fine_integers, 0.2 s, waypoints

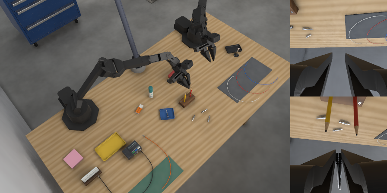R 390 59 157, 76 10 -64, -22 97 -10, 7. L 358 259 195, 70 -9 -71, 12 99 0, 18. Camera 871 -546 1265, -44 30 -85, 62 78 -5
38990,5934,15706,-2996,22434,7,741,35837,25902,19516,1383,23522,-627,1841

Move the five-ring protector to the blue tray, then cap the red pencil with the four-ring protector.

38385,7778,15114,-2484,22236,762,336,35844,25891,19515,1382,23524,-635,1797
